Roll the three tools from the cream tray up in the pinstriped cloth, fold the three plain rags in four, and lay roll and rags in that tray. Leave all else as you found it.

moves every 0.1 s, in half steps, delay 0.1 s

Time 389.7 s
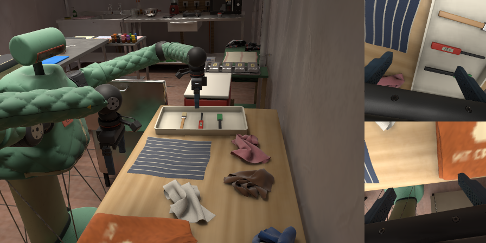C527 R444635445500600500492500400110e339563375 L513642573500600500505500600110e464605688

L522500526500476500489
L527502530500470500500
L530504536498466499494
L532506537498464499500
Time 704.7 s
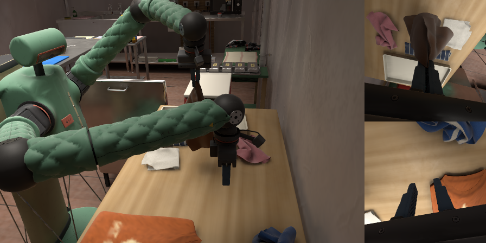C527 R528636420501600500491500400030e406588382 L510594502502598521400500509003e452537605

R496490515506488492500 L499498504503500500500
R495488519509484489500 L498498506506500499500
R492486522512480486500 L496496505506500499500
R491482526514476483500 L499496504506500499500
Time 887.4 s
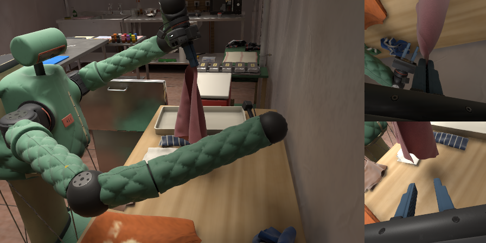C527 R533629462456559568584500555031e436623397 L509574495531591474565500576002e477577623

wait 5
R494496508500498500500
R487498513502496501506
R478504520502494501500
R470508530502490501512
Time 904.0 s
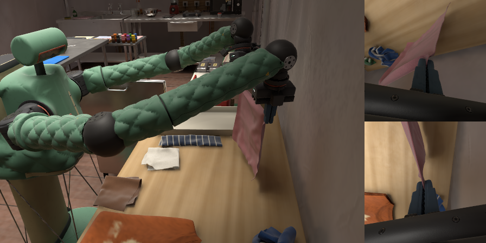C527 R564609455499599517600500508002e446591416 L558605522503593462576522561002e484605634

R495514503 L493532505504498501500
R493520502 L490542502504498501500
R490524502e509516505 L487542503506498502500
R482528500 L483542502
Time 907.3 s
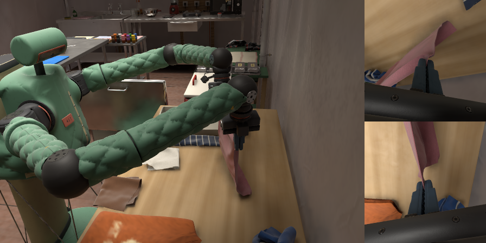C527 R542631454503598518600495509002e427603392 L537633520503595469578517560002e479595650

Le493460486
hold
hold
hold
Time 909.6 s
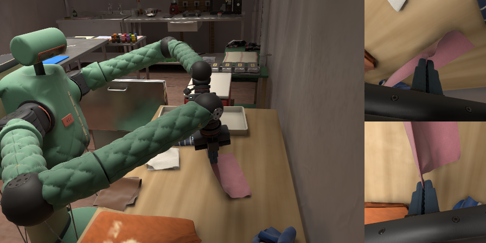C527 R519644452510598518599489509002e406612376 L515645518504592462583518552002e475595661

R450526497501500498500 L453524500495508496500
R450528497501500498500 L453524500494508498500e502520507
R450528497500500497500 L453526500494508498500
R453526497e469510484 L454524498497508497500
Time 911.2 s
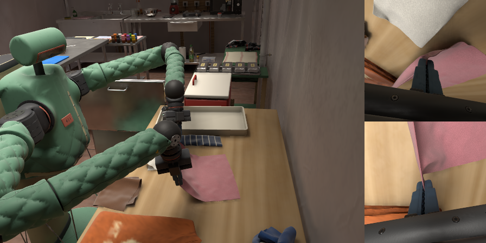C527 R492662450512598518599486509002e383620366 L490661516504589454591516538002e474603667

R503494503 L502496504500498500500
R510492503500500503500 L509496505502496501500
R523490506501500508500 L520496507502492504500e505502488
R534490510500500513500 L529496506499486507500e504502493
R544490510499500517500 L539496506499482510500
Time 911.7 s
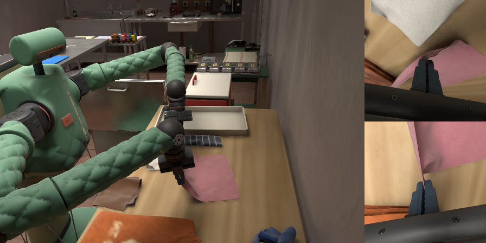C527 R496661450508598519599490508002e390618369 L494661517504589454589518543002e474603667

R546490510497500519500e576484534 L545496509501480508500
R546492510497500519500 L545496509501478508500
R546492510497500519500 L539496509499478510500
R546496510497500519500 L539498509500474513500
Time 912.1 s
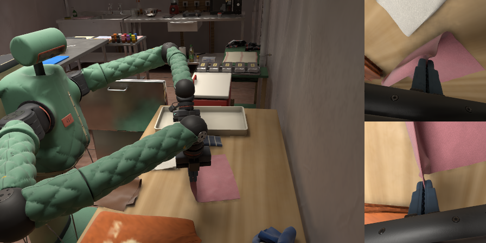C527 R505660452496598518600502508002e401616374 L502661518504589455581524554002e475603666

R544502510499500517500 L539504509498470514500e506506490
R542508509499500517500 L539508509498468514500
R542512509497500516500 L539510509498468514500
R542516509497500516500 L539514509499470517500
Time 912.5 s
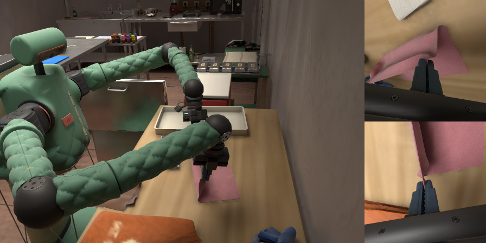C527 R517662454481597517598518508002e418615384 L512663519504589455562533571002e475604666

R542518509497500516500 L542518509499470517500
R540522508499500517500 L542524509498468514500
R539528506499500517500e566510555 L540526508498468514500
R538532508497500516500 L540528508498468514500
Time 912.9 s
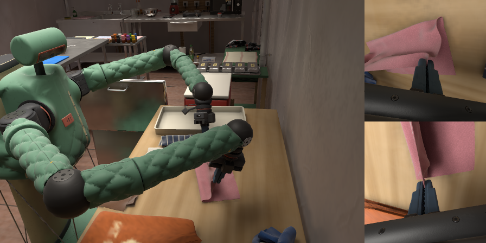C527 R526667455468593516595531508002e430616393 L522668521504589455540540583002e476607664

R535532508497500513500 L540530508498470514500e511524481
R528532507498500512500 L536530507498474512500e510522482
R522528505498500509500 L530526504499478510500e510524482
R513520503499500507500 L520518504499484507500e510522482
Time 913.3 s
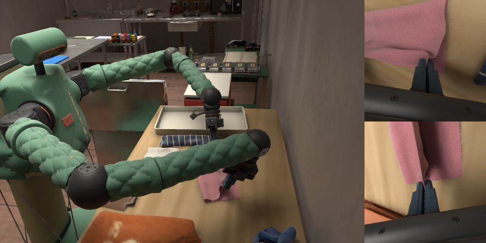C527 R534675456459590515591541508002e439619401 L531675522504589455518544588002e478610662

R507510504499500504500 L512510505499490504500e508518484
R502502501 L503502503
L499498502500498500500
R499496502
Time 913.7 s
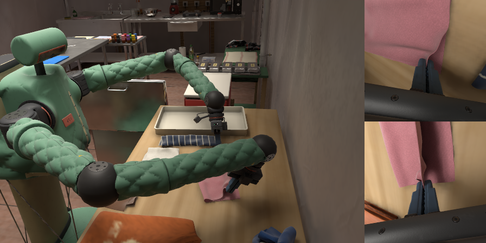C527 R535677456456589514590543508002e441620403 L533678522504589455511544589002e478610661

hold
hold
hold
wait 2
R499498502499498502500 L500498503499498502500
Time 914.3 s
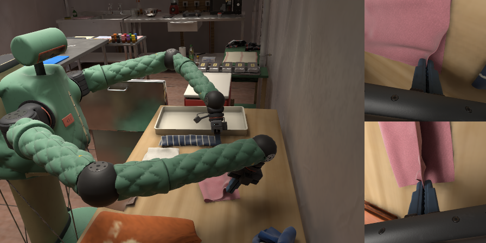C527 R536677456456589514590543508002e441620403 L533678522504589455510544589002e478610661

R503500503496496502500 L505500504497496503500
R507504504492496504500 L510504506499492504500
R510508503488494505500 L515508507498490506500
R513512500484492507500e542490553 L515512507496488507500
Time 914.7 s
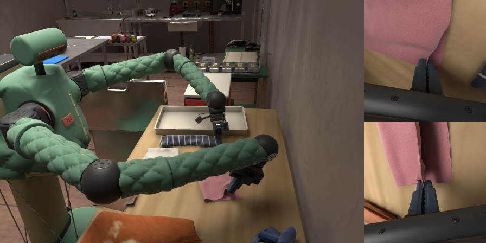C527 R537679456453588508588546508002e444620407 L536679523504589454505546589002e478612661

R514514502482492506500e545480558 L516514508496486507500
R512512502485492503500e537480552 L515514507499488504500
R510512501486492501500e533488548 L512514505499492502500
R507508498490494499500e529494540 L506508502499494502500
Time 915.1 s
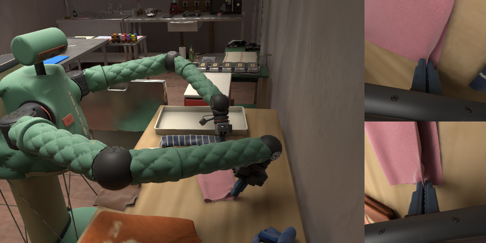C527 R540683456450587495586550508002e449614414 L539683524504588453496547588002e479614661

R504504501494498501500e523496535 L503502503
Re519504527 L500498503
hold
hold
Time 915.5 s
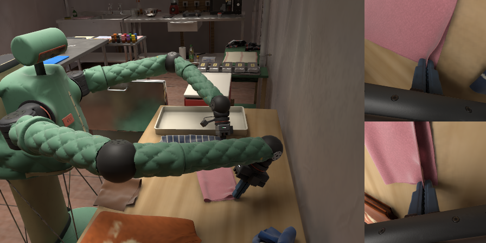C527 R541684456450586493586550507002e451612416 L540683524504588453494547588002e479615661

hold
hold
R497498503500500500512 L499498502500500500512
hold
hold
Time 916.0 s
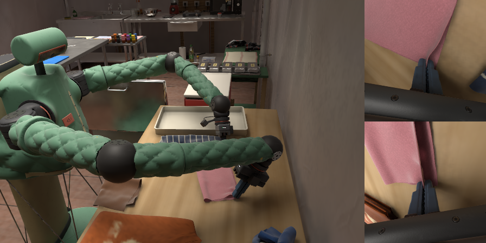C527 R541684456450586493586550508010e451612416 L540684524504588453494547588002e479615661

hold
R497496500
hold
hold
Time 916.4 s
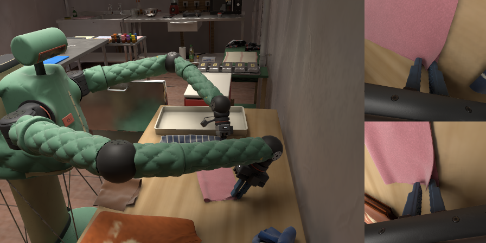C527 R541684456450586493586550508014e451612416 L540684524504588453494547588014e479615661

hold
R502492504 L498490506
R506486505 L497484510
R510474506 L496474515
R515464504500500497503 L496466517502500501503
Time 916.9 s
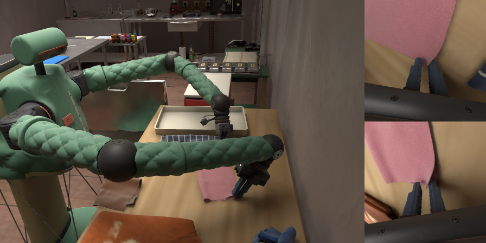C527 R543681457450586493586550508014e452611418 L540681525504588453494547588014e478614663

R517456501501500493500 L496456520507498501500
R517452498503500487505 L495452522513498503505
R515452494504502483500e502486507 L495452519516498503500e504464480
R511460493503502484500e499484504 L496460515516498503500
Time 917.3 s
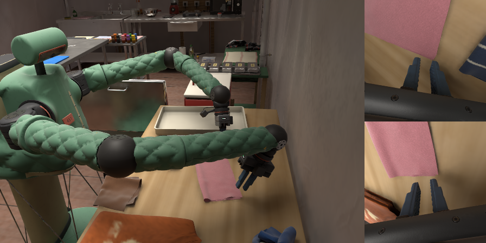C527 R547672456457590495590543508019e450607416 L539672530503592460492540591019e477606662

R507470495502502488500e506498508 L498468509513500500500
R504480498502500494500e507506511 L499482507507500501500
R501490498501500496500 L501490506
hold
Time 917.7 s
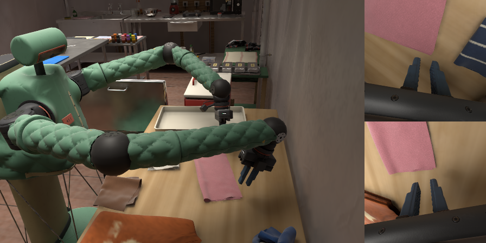C527 R548668455463593496592537508019e448605415 L539668531503594466492534594019e477601661

R496496502500500500500
hold
R497494500 L497498500500500500503
R497490495500500497500 L494496495503500500500
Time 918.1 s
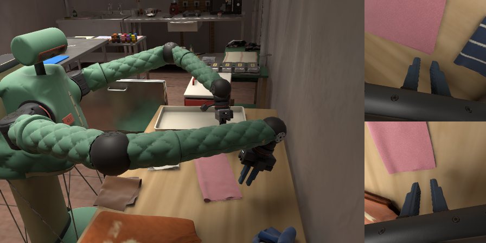C527 R548668455463593496592537508019e448605415 L539668531503594466492534594019e477601660

R496482486501502493504 L493494486506500499508
R492468470502502488500 L489490470508500499500
R489454454503502484507 L485488456513500500507
R486446442504504483500 L480486446517500501500
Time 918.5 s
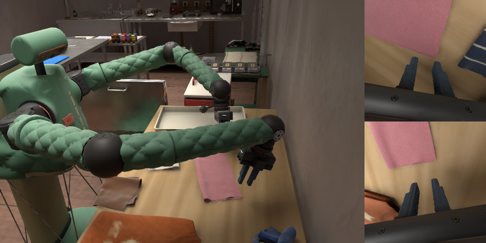C527 R547662448470596498595530507026e442602408 L537667524502596472492528596034e479598652

R484444435504504480500e462488461 L478488442520500501507
R482444431504504480500e456486459 L479492444518500500500
R481444429504504480500e454488459 L480494446517502501504
R478450430500506484500 L481498451514500502500
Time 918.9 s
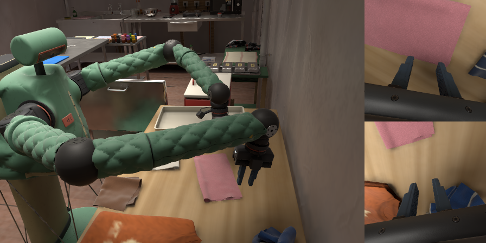C527 R544651433485599502599515505026e429598396 L533665512501599486492514599045e481592635

R475452427499508489503 L481504451510500501504e510502420
R473452426498510490500 L483506452508500499500
R470454423498510490500 L482508453507500501503
R467456423498508493500e470500477 L483514457507500501500
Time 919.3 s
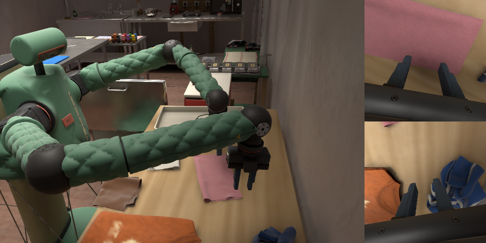C527 R538642416493600501600507498029e418597387 L530667501501600493491507599052e482591622

R469458422498508493500e468498479 L485518459508500499503
R470466430498508493500e471502481 L485518464508500499500
R472472440498508493500e477506484 L487516471507500501500
R479478456e486508491 L491512482
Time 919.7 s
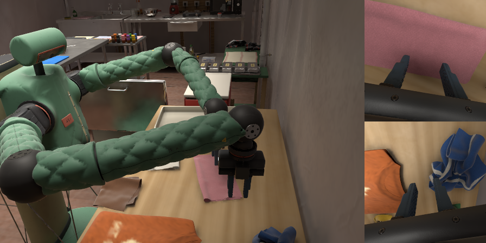C527 R532636401498600500600502492029e408596381 L527672493500600499492501600055e482592611

R486484476500502497500e503502500 L495506491503500500500
R494492492e512506505
hold
hold
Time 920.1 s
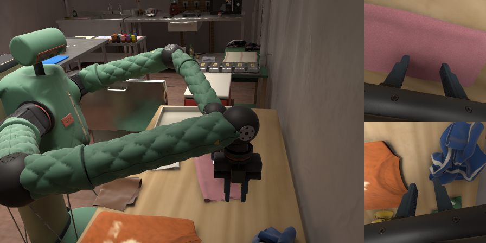C527 R531634397499600500600501491029e406596380 L526673491500600501491499600055e482592608

hold
L497502500
L497510500
L496522502
L496532502
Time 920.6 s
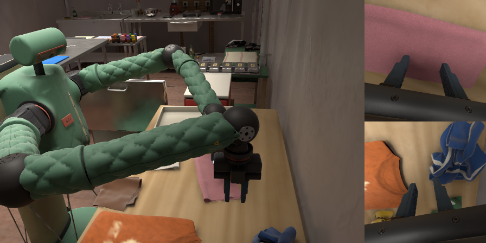C527 R530634397499600500600501491029e406596379 L526675491500600501492500600055e483594608

L496538502497500500500
L496538502
L497526503
L499512502
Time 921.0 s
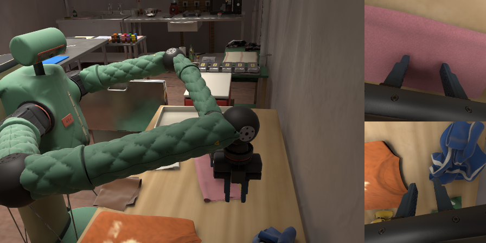C527 R531634397499600500600501491029e406596379 L526683491500600499492501600055e484598608

L499504502
hold
hold
hold
L499500502
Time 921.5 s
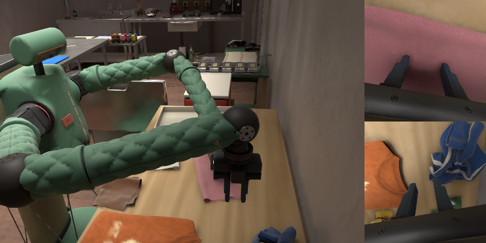C527 R531634397499600500600501491029e406596379 L526685491500600499492501600055e484599608

L499504502
L496506502
L496506502
L499506502
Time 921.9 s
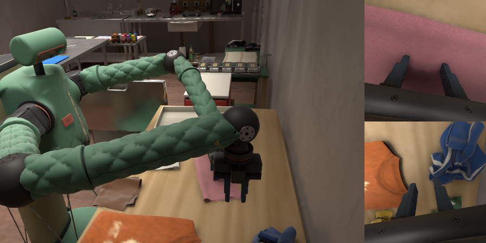C527 R531634397499600500600501491029e406596379 L526686491500600499492501600055e484600608

L499508502
hold
L499506502500500500495
hold
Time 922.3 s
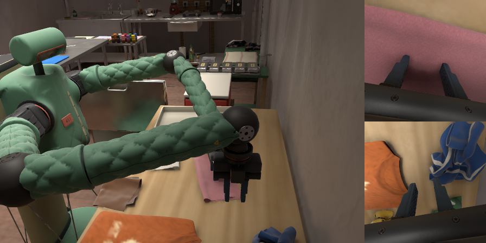C527 R531634397499600500600501491029e406596380 L526686491500600500492500600055e484600607

hold
hold
L497506503500500500495
hold
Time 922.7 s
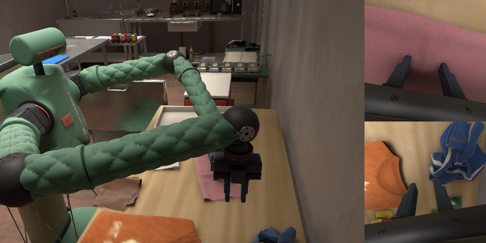C527 R531634397499600500600501491029e406596380 L526686491500600500492500600046e484600607

L497504503500500500494
hold
L497506503500500500495
hold
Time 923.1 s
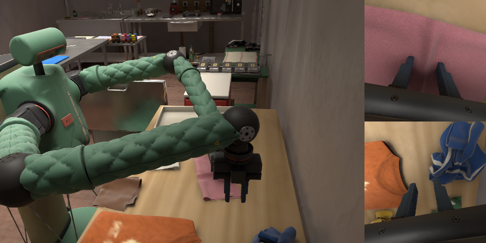C527 R531634397499600500600501491029e406596380 L526686491500600500492500600035e484600608

L497506503500500500494
hold
L497506503500500500495
hold
